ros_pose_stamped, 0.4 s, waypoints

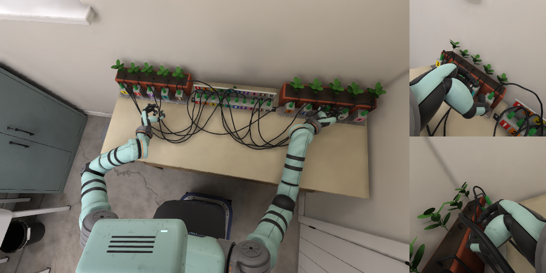R 681 -517 93, 95 -14 -27, -15 -99 -1, 10, tips 14 23 90, 15 56 91, 5 37 62. L 545 174 176, 72 -57 -39, -60 -80 5, 10, tips 14 -23 90, 15 -56 92, 5 -36 62. Base. Camera 250 -143 940, 25 15 -96, 17 -98 -10
right_pose: {position: {x: 0.6805, y: -0.5168, z: 0.0930}, orientation: {x: 0.793, y: -0.062, z: 0.605, w: 0.042}}
right_gripper: {position: 0.0104}
right_thumb: {thumb_x: 0.0144, thumb_y: 0.0233, thumb_z: 0.0905}
right_index: {index_x: 0.0149, index_y: 0.0560, index_z: 0.0914}
right_middle: {middle_x: 0.0053, middle_y: 0.0365, middle_z: 0.0623}
left_pose: {position: {x: 0.5453, y: 0.1738, z: 0.1761}, orientation: {x: 0.796, y: -0.250, z: 0.516, w: 0.195}}
left_gripper: {position: 0.0101}
left_thumb: {thumb_x: 0.0145, thumb_y: -0.0234, thumb_z: 0.0900}
left_index: {index_x: 0.0145, index_y: -0.0556, index_z: 0.0916}
left_middle: {middle_x: 0.0054, middle_y: -0.0365, middle_z: 0.0624}
base: {forward: 0.0000, left: 0.0000, turn_left: 0.000}

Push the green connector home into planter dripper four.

right_pose: {position: {x: 0.6848, y: -0.5181, z: 0.0930}, orientation: {x: 0.793, y: -0.062, z: 0.605, w: 0.042}}
right_gripper: {position: 0.0110}
right_thumb: {thumb_x: 0.0145, thumb_y: 0.0232, thumb_z: 0.0905}
right_index: {index_x: 0.0149, index_y: 0.0562, index_z: 0.0915}
right_middle: {middle_x: 0.0052, middle_y: 0.0364, middle_z: 0.0615}
left_pose: {position: {x: 0.5446, y: 0.1732, z: 0.1758}, orientation: {x: 0.798, y: -0.245, z: 0.514, w: 0.197}}
left_gripper: {position: 0.0104}
left_thumb: {thumb_x: 0.0145, thumb_y: -0.0233, thumb_z: 0.0900}
left_index: {index_x: 0.0140, index_y: -0.0558, index_z: 0.0920}
left_middle: {middle_x: 0.0046, middle_y: -0.0365, middle_z: 0.0620}
base: {forward: 0.0002, left: -0.0003, turn_left: 0.000}
